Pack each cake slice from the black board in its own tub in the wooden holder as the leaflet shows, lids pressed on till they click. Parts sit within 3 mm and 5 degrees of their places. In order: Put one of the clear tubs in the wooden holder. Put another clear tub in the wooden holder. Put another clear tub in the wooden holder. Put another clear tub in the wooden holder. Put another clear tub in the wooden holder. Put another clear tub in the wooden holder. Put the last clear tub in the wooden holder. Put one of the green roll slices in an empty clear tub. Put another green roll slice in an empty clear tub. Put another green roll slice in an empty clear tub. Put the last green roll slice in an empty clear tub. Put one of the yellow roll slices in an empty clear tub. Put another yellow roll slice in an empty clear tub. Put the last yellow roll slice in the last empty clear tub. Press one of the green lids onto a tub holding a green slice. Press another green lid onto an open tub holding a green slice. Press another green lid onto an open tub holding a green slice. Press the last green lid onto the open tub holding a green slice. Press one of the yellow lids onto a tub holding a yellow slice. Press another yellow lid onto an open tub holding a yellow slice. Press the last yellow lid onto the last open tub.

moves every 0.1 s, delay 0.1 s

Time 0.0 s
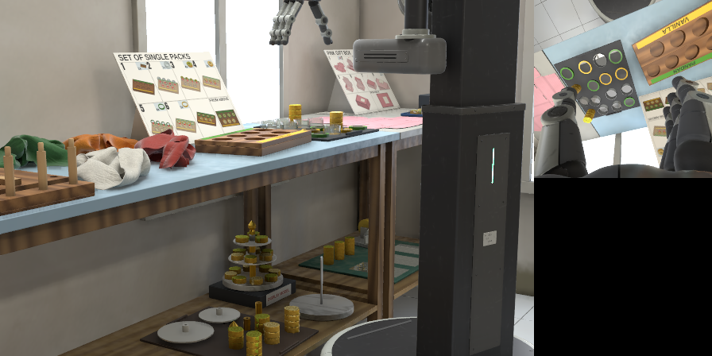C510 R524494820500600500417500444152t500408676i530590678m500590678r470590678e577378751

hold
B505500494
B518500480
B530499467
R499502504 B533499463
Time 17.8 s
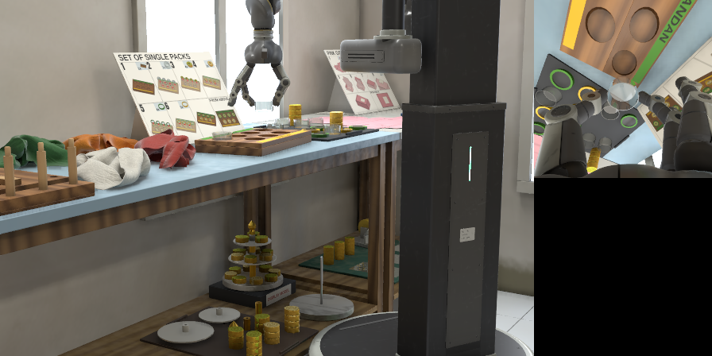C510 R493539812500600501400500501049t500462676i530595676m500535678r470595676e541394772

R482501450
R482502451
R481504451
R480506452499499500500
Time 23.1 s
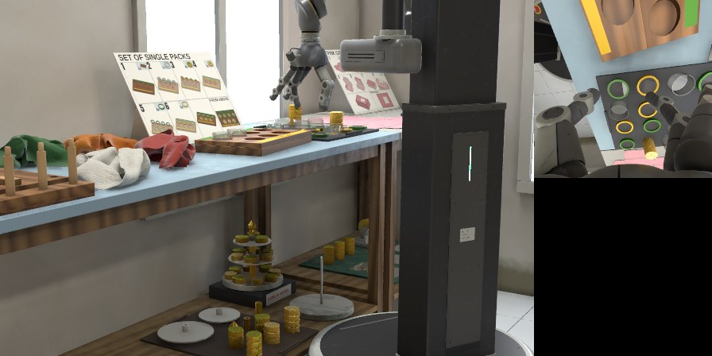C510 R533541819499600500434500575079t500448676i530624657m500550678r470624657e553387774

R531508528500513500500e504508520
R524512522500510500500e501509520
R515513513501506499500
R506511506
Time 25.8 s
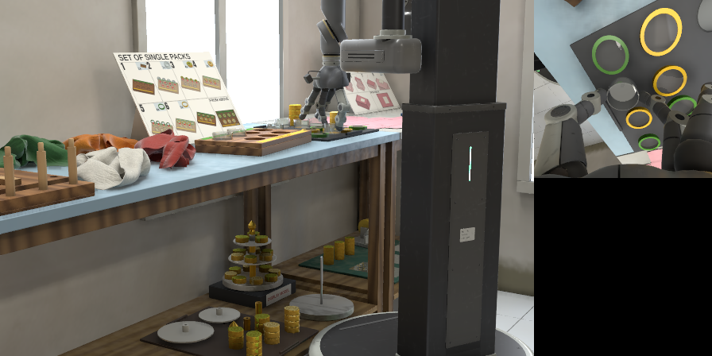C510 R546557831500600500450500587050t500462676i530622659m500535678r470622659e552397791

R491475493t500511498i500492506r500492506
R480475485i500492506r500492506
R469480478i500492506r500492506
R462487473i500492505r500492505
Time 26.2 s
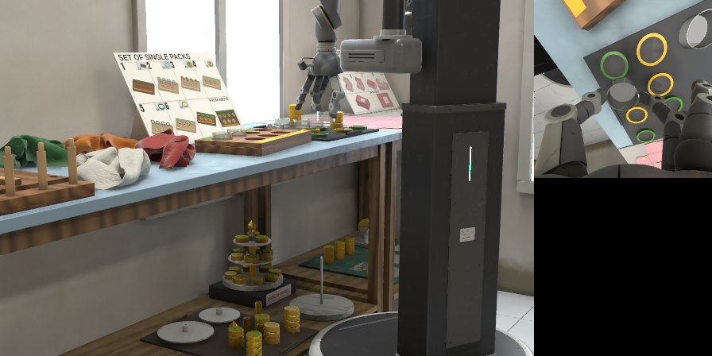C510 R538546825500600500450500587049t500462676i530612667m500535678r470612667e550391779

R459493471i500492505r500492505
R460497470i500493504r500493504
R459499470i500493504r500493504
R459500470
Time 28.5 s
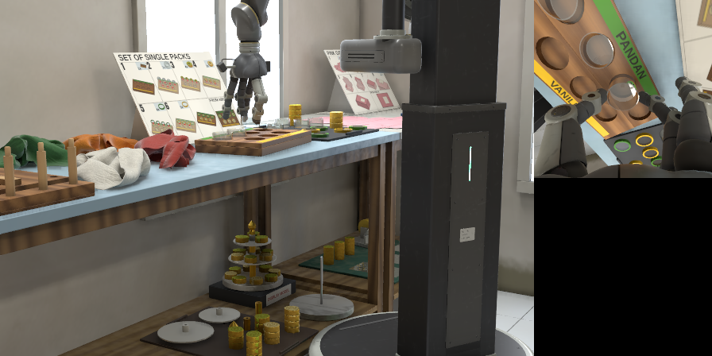C510 R484550786500600500450500587049t500462676i530595676m500535678r470595676e526399750

R500512500
R501509500
R501506500
R500503500
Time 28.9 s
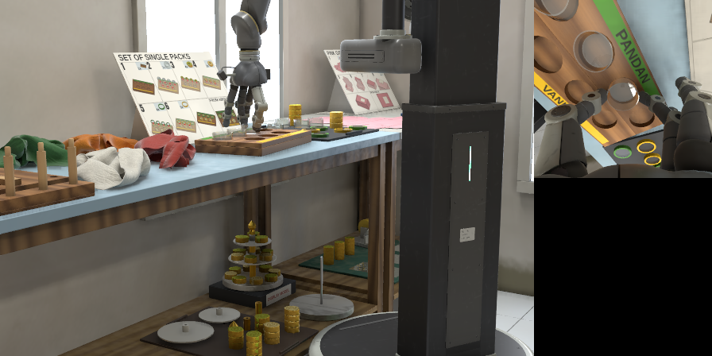C510 R485554786500600500450500587049t500462676i530595676m500535678r470595676e524401751

hold
hold
R500500500t500508499m500488498
R500501500t500503499m500496499
Rt500499500m500501500
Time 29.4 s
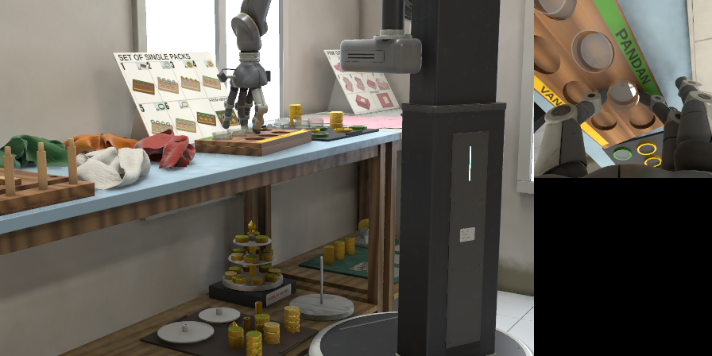C510 R484555786500600500450500587050t500462676i530595676m500535678r470595676e523402752

Rt500498500m500502500
R500498500t500497500m500503500
R500496500t500495500m500504500
R500492500t500488500i500515492m500511500r500515492
R501488500t500488500i500519489m500512500r500519489
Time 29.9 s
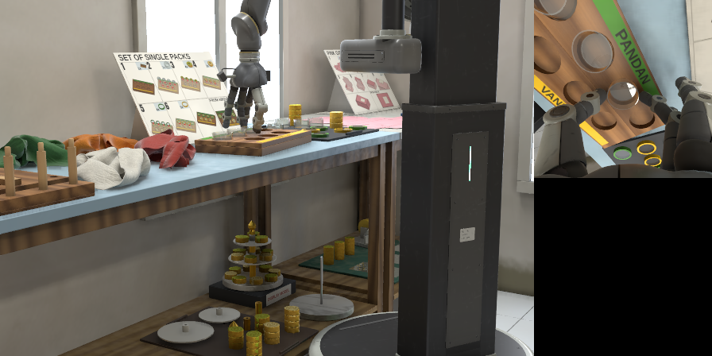C510 R484554786500600500450500587058t500458676i530595676m500540678r470595676e524400751

R501484500i500519489r500519489
R501481502i500516489r500516489
R503480510i500511491r500511491
R506481519
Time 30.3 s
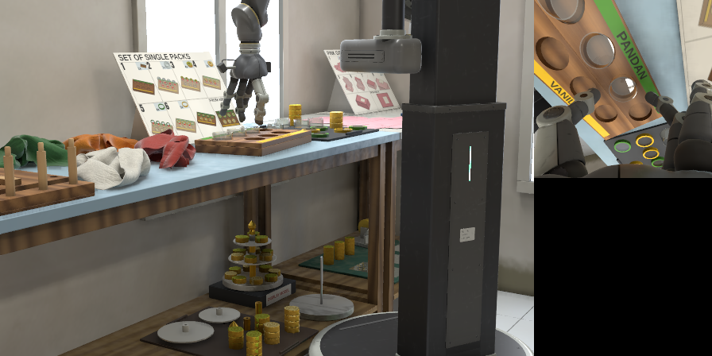C510 R485546787499600500450500587078t500448676i530619662m500550678r470619662e529396750

R510487533500501499500i500505496r500505496
R514494544500502500500i500503497r500503497
R515498549499502500500
R516499550500502500500i500505496r500505496
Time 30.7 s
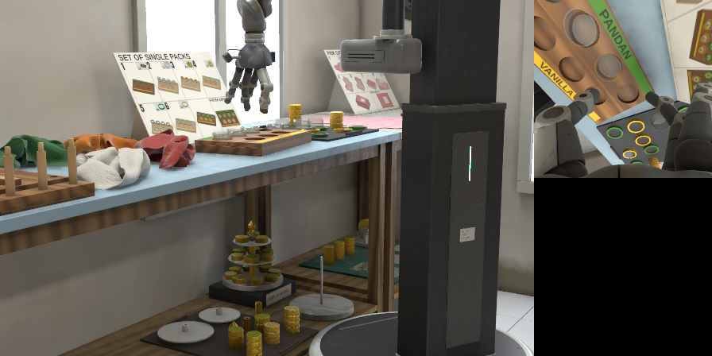C510 R490542802500600500452500588079t500448676i530620661m500550678r470620661e532396759

R516500550500502500500i500505496r500505496e499508524
R516501550500502500500e498510525
R516501549501502500500i500504497r500504497e500510527
R516503547501502500500
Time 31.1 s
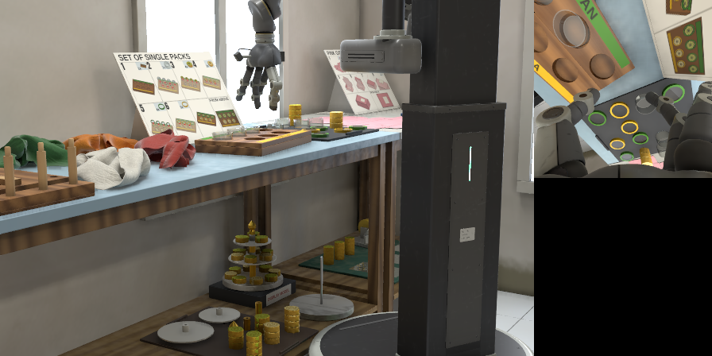C510 R497542825500600499455500589079t500448676i530623658m500550678r470623658e532400771

R513507540
R509512531500501500500
R505513518
R503511507
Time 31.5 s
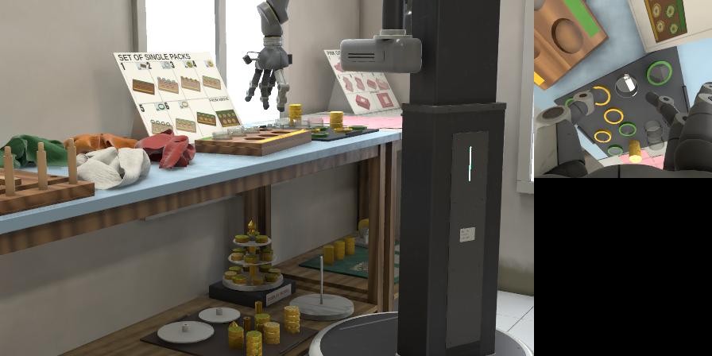C510 R502546841500600499456501590079t500448676i530624658m500550678r470624658e531405781

R501506501
hold
R500500500
hold
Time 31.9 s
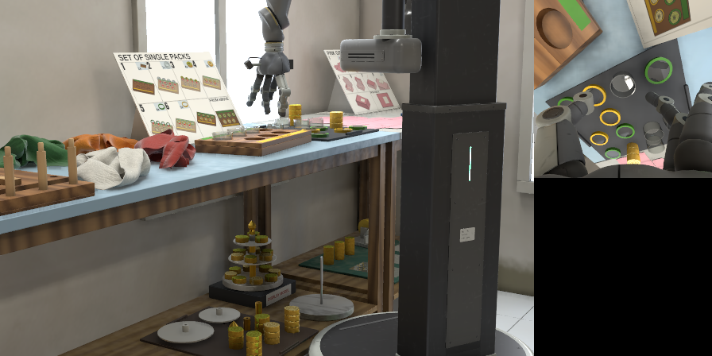C510 R502548842500600500456500590079t500448676i530624658m500550678r470624658e531406781

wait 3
R500507500t500505500m500495500
R500515501
R500520501t500505500m500495500
R500520500t500505500m500495500
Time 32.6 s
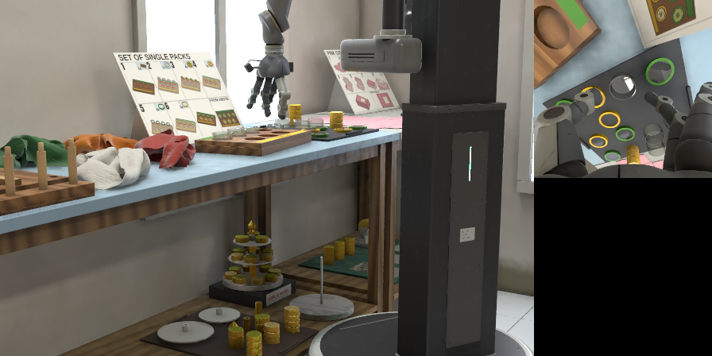C510 R502552842500600500456500590072t500451676i530624658m500547678r470624658e529410784

R501515499t500505500m500495500
R500510500t500505500m500495500
R501506500t500505500m500495500
R501503500t500505500m500495500
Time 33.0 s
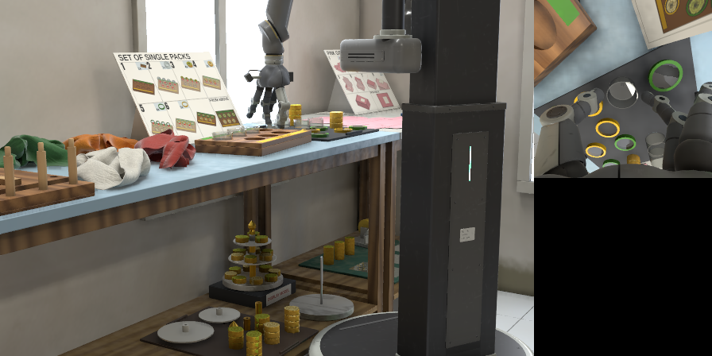C510 R502559842500600500456500590062t500456676i530624658m500541678r470624658e528413786

Rt500505500m500495500
Rt500505500m500495500
Rt500505500m500495500
R500499500t500501500m500499500
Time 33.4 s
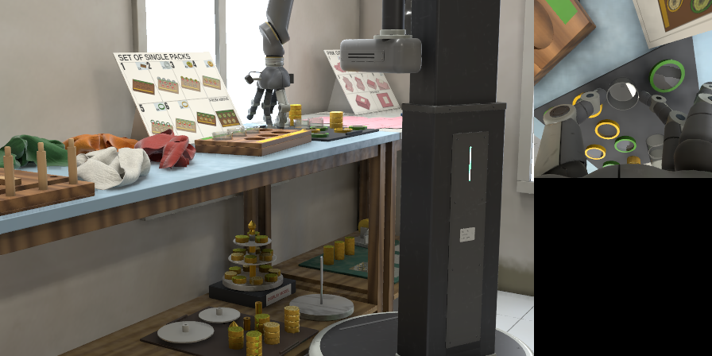C510 R502559842500600500456500590052t500461676i530624658m500536678r470624658e528413786

R500495500t500504499i500499500m500493499r500499500
R500490499t500507498i500496503m500487497r500496503
R499483496t500510498i500492506m500484496r500492506
R498478491i500493506r500493506
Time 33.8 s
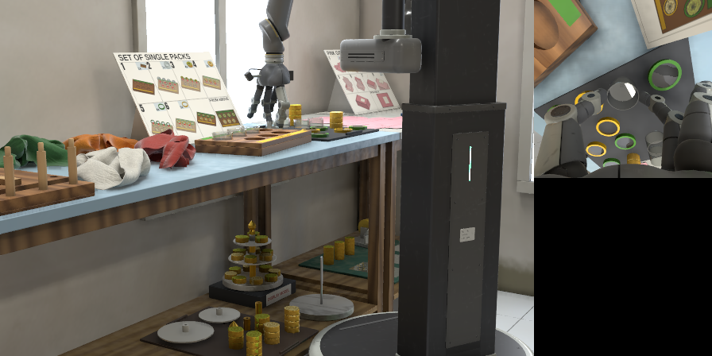C510 R502555841500600500456500590049t500462676i530615665m500535678r470615665e529410784

R495478480t500511498i500495503m500484496r500495503
R492482467i500497502r500497502
R490488459i500497502r500497502
R490493456i500493504r500493504
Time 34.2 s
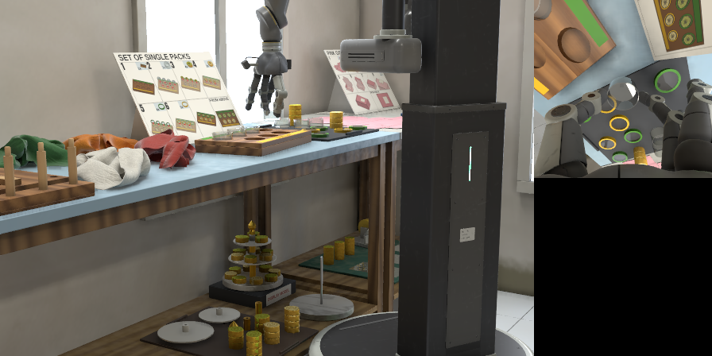C510 R499547828499600500456500590049t500462676i530610669m500535678r470610669e531402773

R490497456i500495503r500495503
R490499458
R491501465i500496502r500496502e496496477
R494502472
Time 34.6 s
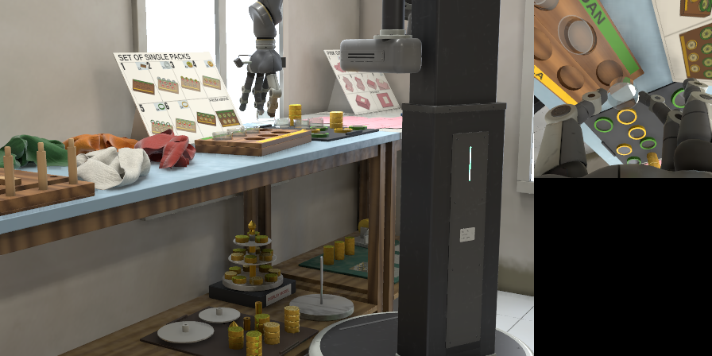C510 R495546810500600500456500590049t500462676i530604672m500535678r470604672e530398762

R496504482
R498505491i500496502r500496502
R499504496
hold
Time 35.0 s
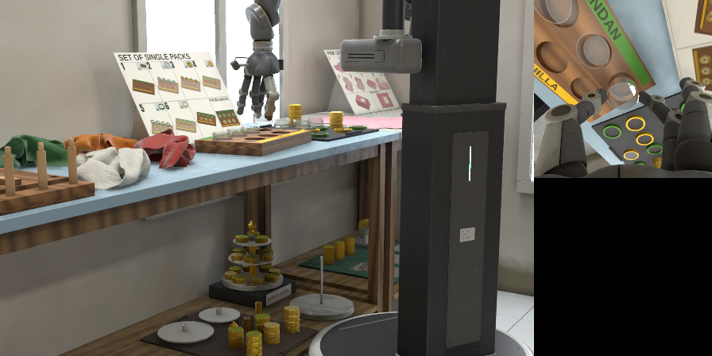C510 R493548805500600500456500590049t500462676i530599675m500535678r470599675e529398759

Ri500497501r500497501
hold
hold
Ri500498501r500498501
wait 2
R501506500
R501511499
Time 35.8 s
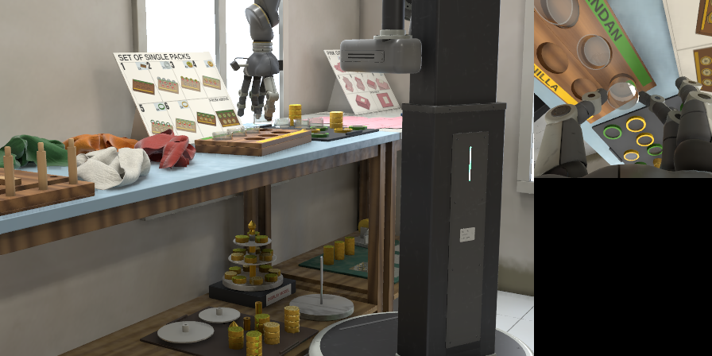C510 R493548805500600500456500590049t500462676i530595677m500535678r470595677e528399760

R500513499
R500512500
R501510500
R500506500
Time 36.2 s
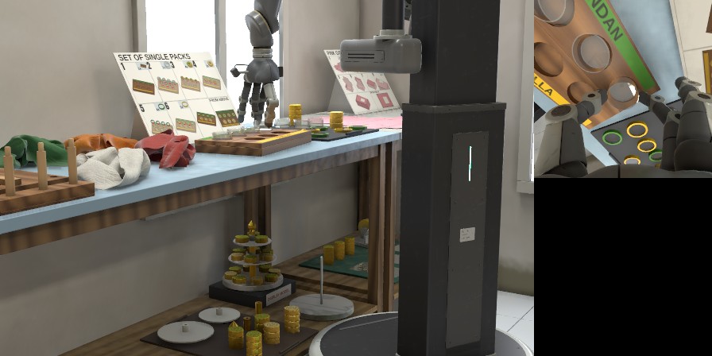C510 R494554804500600500456500590049t500462676i530594677m500535678r470594677e526402762

R500503500
hold
hold
hold
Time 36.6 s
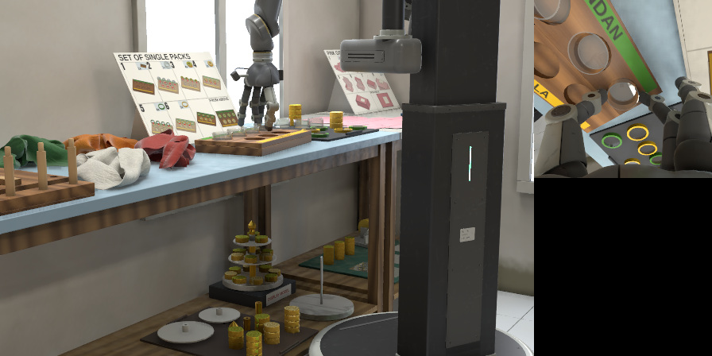C510 R494555804500600500456500590050t500462676i530594677m500536678r470594677e526402762

Rt500505499m500492498
R500501500t500500501m500499500
Rt500498500m500501500
R500500500t500497500m500502500
R500499500t500496500m500504500
R500496500t500492500i500509496m500508500r500509496
R501492500t500488500i500517491m500513500r500517491
R501488500i500517490r500517490
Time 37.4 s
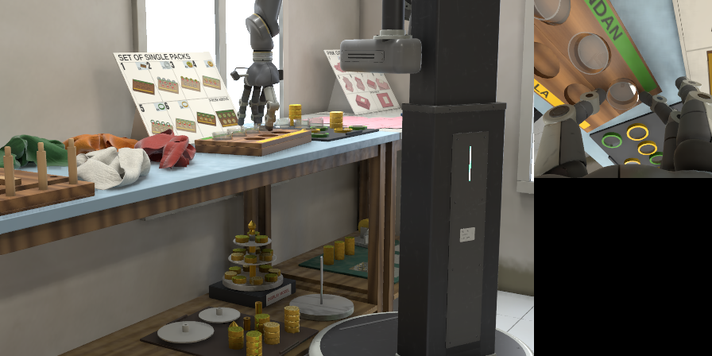C510 R493554804500600500456500590062t500456676i530599675m500542678r470599675e526401762

R500484500i500514490r500514490
R500481501i500513491r500513491
R502480510500501500500i500512491r500512491
R504481521
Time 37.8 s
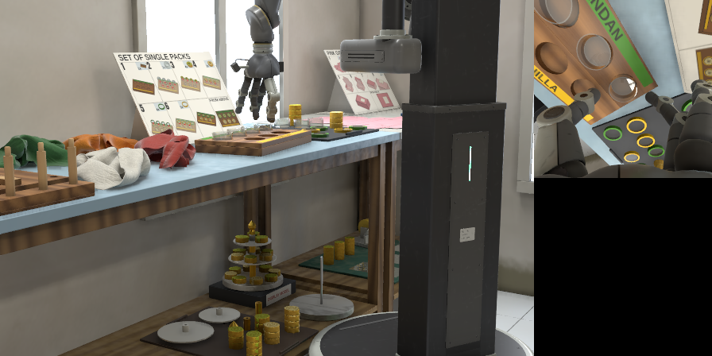C510 R494546805500600500456500590078t500448676i530618662m500550678r470618662e531397760

R506487535500502500500i500504496r500504496
R509493547500503499500
R510498552500503499500i500501499r500501499
R509500553500503500500
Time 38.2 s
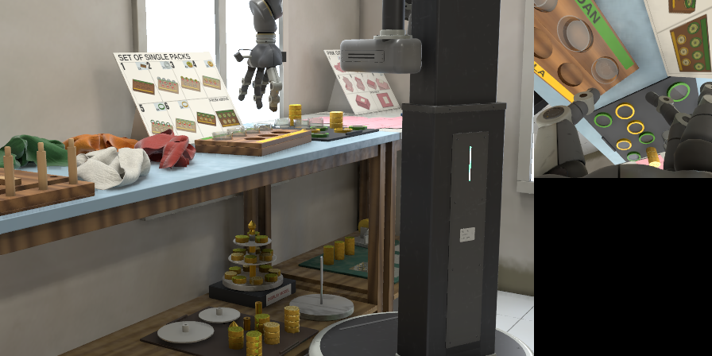C510 R497541822500600500460500591079t500448676i530624658m500550678r470624658e532399768

R510500552500503500500
R510500552500504500500
R509500553500504501500
R510500553501503501500e500519528
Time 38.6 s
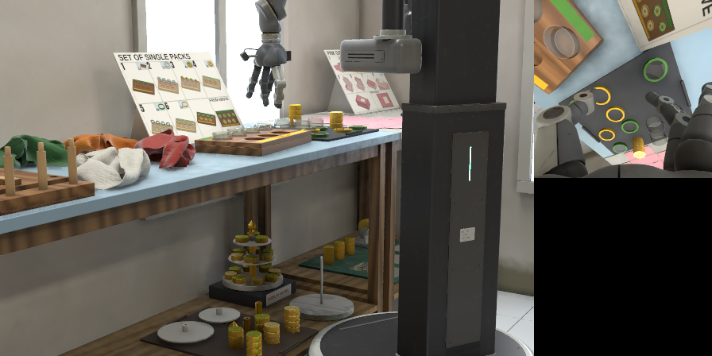C510 R501542846500600499465501594079t500448676i530625657m500550678r470625657e532406782

R510500552501503500500
R509500552501503500500
R510501553501503501500
R510503551501503501500
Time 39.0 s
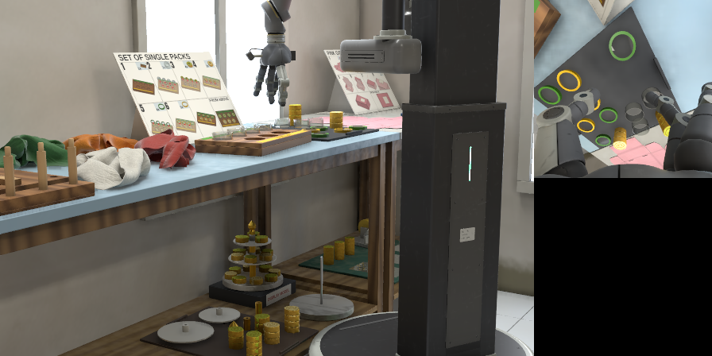C510 R505542869500600499469501595079t500448676i530625657m500550678r470625657e532417796

R509507542501503500500
R506511532
R503513519501501501500
R501512508
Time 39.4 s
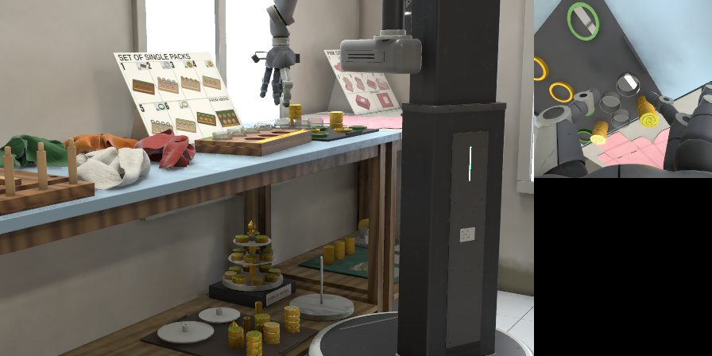C510 R509545887501600499472501596079t500448676i530625657m500550678r470625657e534427806

R501506502
hold
hold
R499500500500500500500
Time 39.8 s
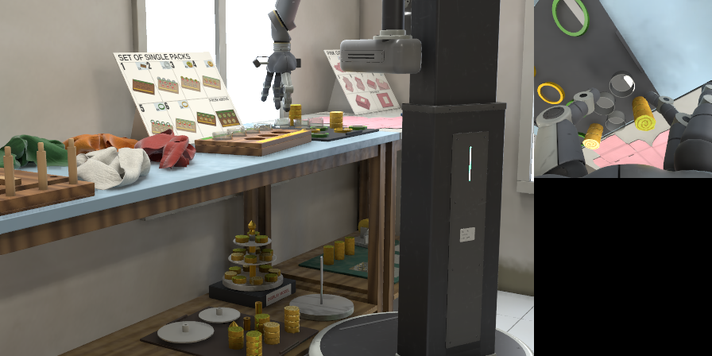C510 R509548888500600500473500596079t500448676i530625657m500550678r470625657e534428806

hold
hold
hold
R500507499t500504500m500496500
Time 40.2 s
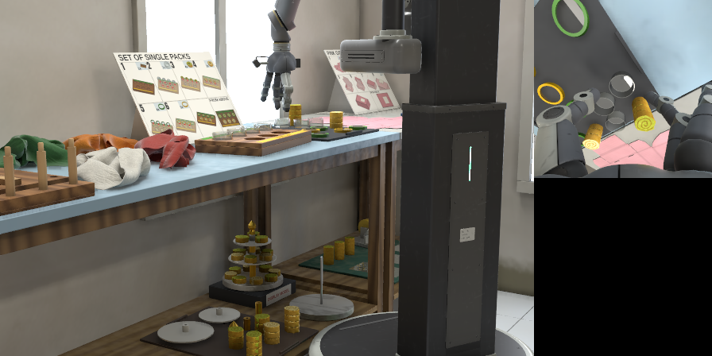C510 R509548888500600500473500596079t500448676i530625657m500550678r470625657e534429806

R500515499t500505500m500495500
R501520499m500495500
R501520499t500505500m500495500
R500515500t500505500m500495500
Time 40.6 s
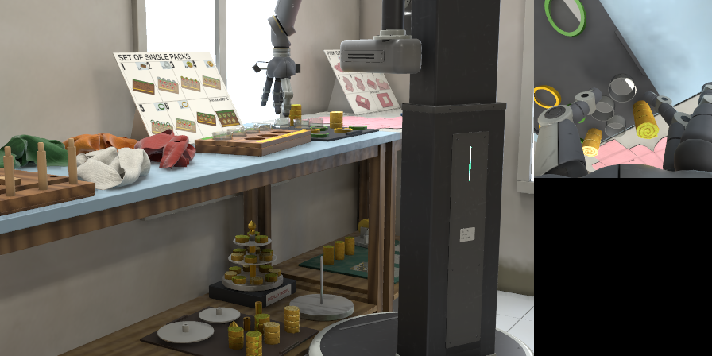C510 R509555887500600500472500596070t500452676i530625657m500546678r470625657e533433808

R500510500t500505500m500495500
R500506500t500505500m500495500
R500503500t500505500m500495500
Rt500505500m500495500
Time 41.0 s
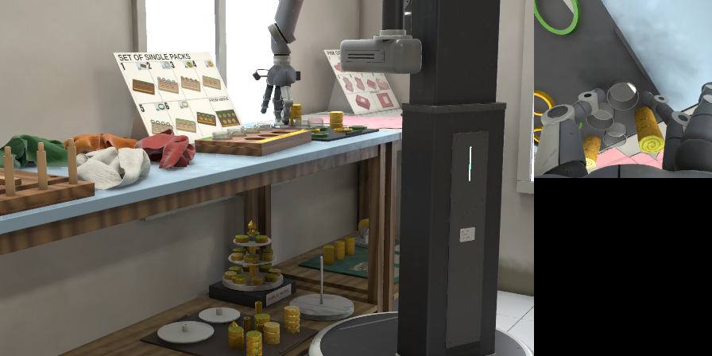C510 R509559887500600500473500596059t500457676i530625657m500540678r470625657e533435809

Rt500506500m500495500
Rt500506500m500495500
R501499500t500501500m500499500
R501494500t500504499i500498501m500493499r500498501
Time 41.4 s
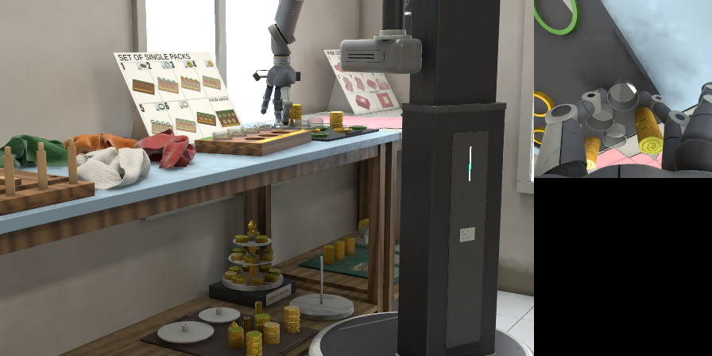C510 R509559887500600500473500596051t500462677i530625657m500537679r470625657e533434809

R500488500t500507498i500493506m500487497r500493506
R499478496t500510497i500493506m500483495r500493506
R500471489500501500500i500492506m500484496r500492506
R500469476500502500500t500511497i500492506m500484496r500492506e497469477
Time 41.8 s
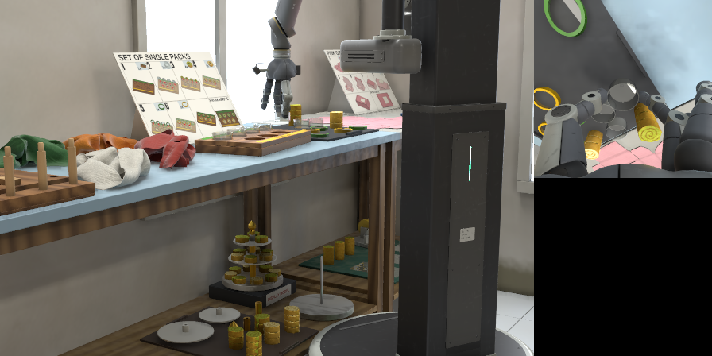C510 R509550885499600500473500596049t500462676i530617663m500535678r470617663e534427805

R499473463500502499500t500511498i500492506r500492506
R498479454499503499500i500492505r500492505
R498486449499503499500i500492505r500492505
R499492448499504500500i500492505r500492505
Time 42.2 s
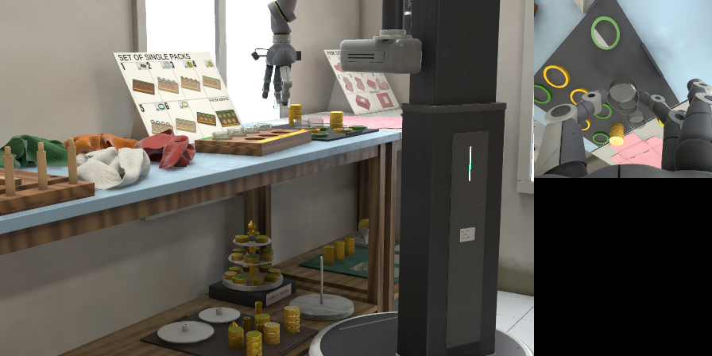C510 R508540866500600501477499597049t500462676i530607670m500535678r470607670e533411791

R498495447499505500500i500492505r500492505
R499497447499505499500i500492504r500492504
R499498447499505499500
R498499446499506499500
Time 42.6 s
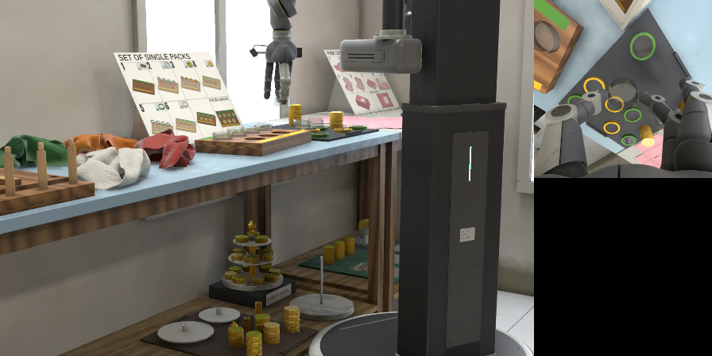C510 R508539842499600500485499599049t500462676i530598675m500535678r470598675e534401776

R498500447499507499500i500497501r500497501
R499501447499508500500e501486467
R499500448500508500500
R499500447500509499500
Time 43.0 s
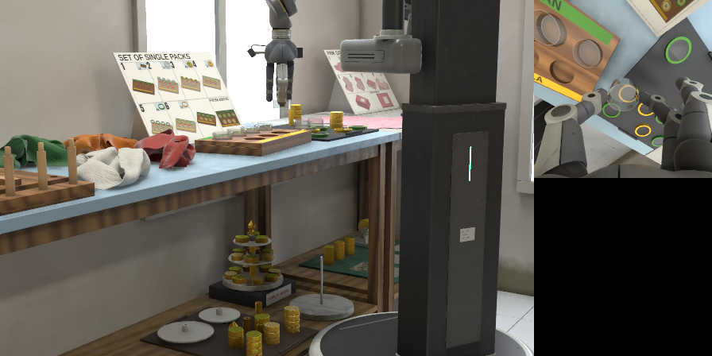C510 R507539819499600501497499600049t500462676i530595676m500535678r470595676e535394761

R499501448499510499500
R498504449499510500500
R499508451499511500500
R499513459499510500500
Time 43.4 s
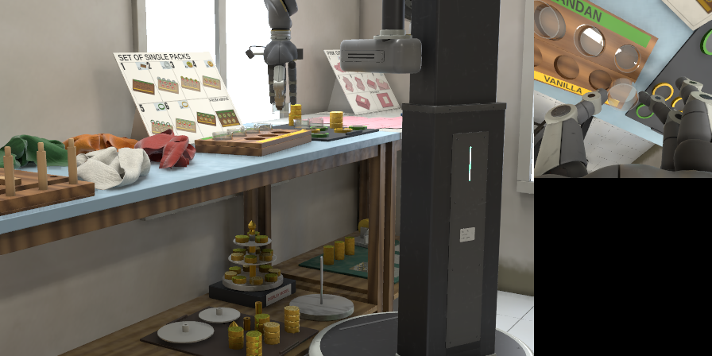C510 R507541796500600500514500599049t500462676i530595676m500535678r470595676e537390748

R499517470499507500500
R500516484
R500512494500501500500
R500506498500501500500
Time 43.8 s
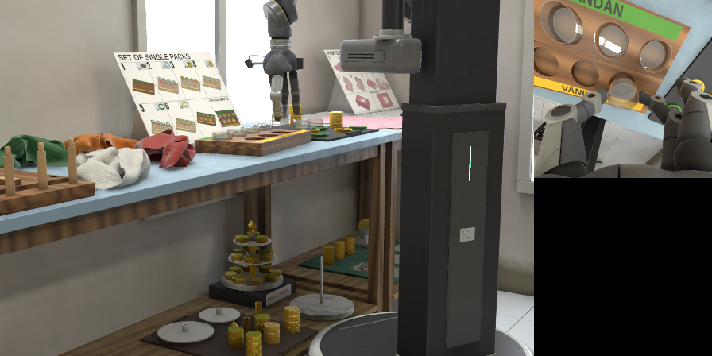C510 R506547787500600500521500598049t500462676i530595676m500535678r470595676e533392746

hold
R500500500
hold
hold
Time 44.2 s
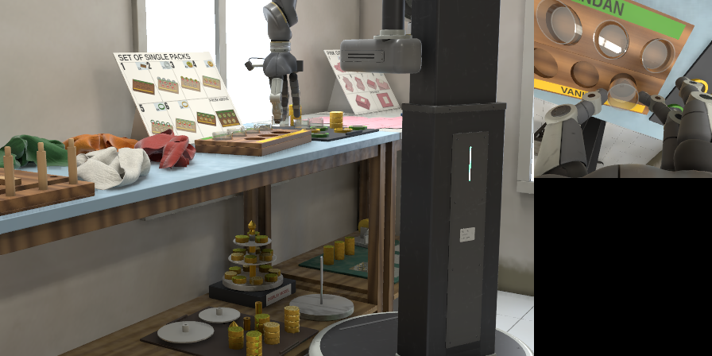C510 R506548787500600500521500598049t500462676i530595676m500535678r470595676e533393746

hold
hold
R499505500
R498511500
R499513500
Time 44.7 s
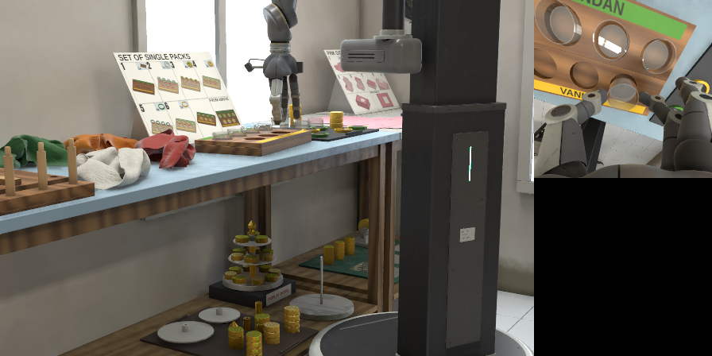C510 R506550787500600500521500598049t500462676i530595676m500535678r470595676e531394747

R500512501
R500509500
R500506500
R499503500
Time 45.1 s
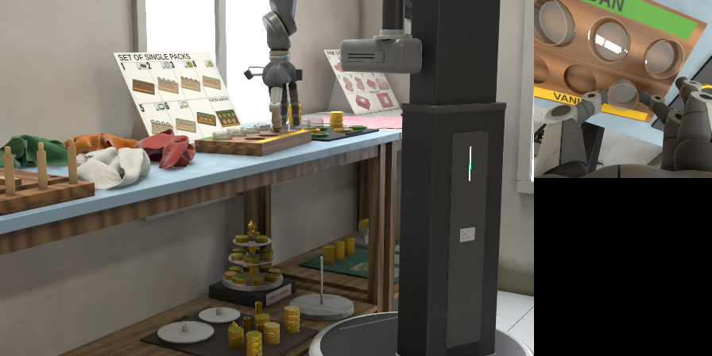C510 R506555787500600500521500598049t500462676i530595676m500535678r470595676e528397750

hold
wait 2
R501501500t500505499m500492498
Rt500500501m500499500
Rt500498500m500501500
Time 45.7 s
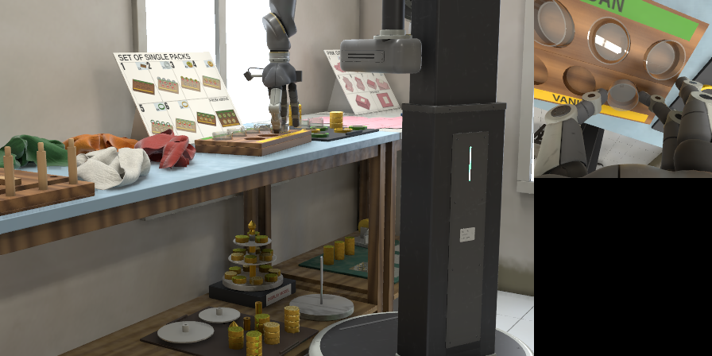C510 R506555787500600500521500598050t500462676i530595676m500536678r470595676e528397750

Rt500497500m500502500
R500498500t500496500m500503500
R500496500t500493500i500508496m500508500r500508496
R500492500t500488500i500517491m500513500r500517491
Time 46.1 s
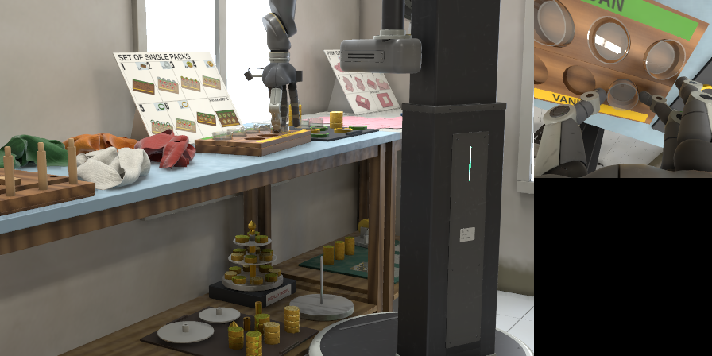C510 R506554787500600500521500598058t500458676i530596675m500540678r470596675e529396750

R500489500i500517491r500517491
R500485500i500516489r500516489
R501481502500499500500i500514489r500514489
R502480510500495500500i500511491r500511491
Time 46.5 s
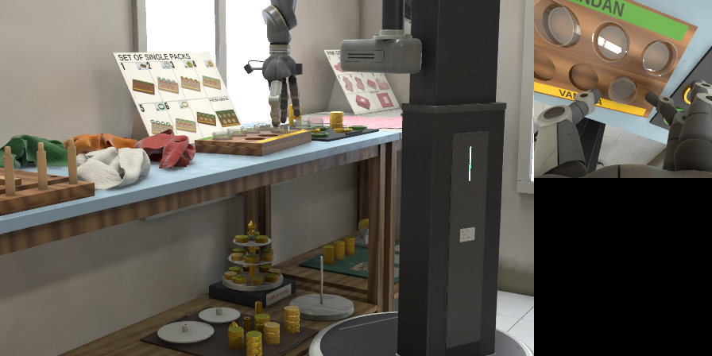C510 R506547787500600500520500598078t500448676i530617663m500550678r470617663e533392746

R504481520500490500500
R507487534500483499500
R510493546500477499500i500502499r500502499
R511498552499474500500
